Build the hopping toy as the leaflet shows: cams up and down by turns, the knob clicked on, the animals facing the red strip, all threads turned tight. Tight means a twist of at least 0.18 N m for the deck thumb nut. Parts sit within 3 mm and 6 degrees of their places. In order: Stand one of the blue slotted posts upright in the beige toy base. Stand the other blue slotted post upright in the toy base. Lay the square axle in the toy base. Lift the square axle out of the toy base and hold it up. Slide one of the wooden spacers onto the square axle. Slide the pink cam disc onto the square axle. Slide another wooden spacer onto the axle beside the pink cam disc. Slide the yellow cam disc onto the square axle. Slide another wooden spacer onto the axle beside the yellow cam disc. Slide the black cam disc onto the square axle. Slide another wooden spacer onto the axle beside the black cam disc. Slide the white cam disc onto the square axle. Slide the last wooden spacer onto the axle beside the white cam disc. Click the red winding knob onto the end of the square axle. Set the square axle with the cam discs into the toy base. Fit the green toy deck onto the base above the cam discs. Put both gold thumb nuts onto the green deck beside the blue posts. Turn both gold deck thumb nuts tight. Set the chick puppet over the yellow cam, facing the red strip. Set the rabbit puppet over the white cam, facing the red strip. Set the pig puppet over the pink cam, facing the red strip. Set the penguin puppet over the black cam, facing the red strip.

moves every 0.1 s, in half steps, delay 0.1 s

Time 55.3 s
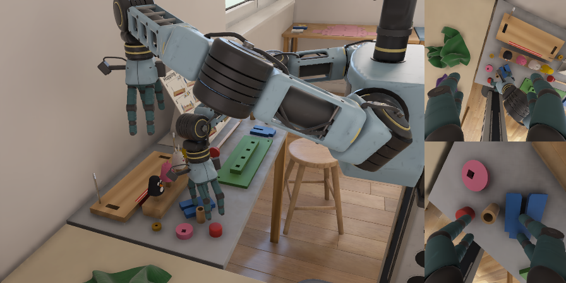C528 R491648439513598484459520589077t519453631i519547632m481546631r481453631e539574496 L460578430500600500504500600111t519566631i519434631m481434631r481566631e505538371

R531502517i500500499
R531502517e504488532
R526502514
R521500511i500501500m500502500
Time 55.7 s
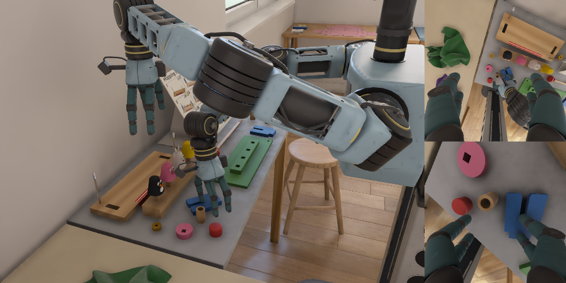C528 R496648441513598484459520589077t519453631i519547631m481546631r481453631e540572502 L460578430500600500504500600111t519566631i519434631m481434631r481566631e505538371

R514492507
R506482507500500500500
R494470518508500506500
R485466531516500513500m500499500
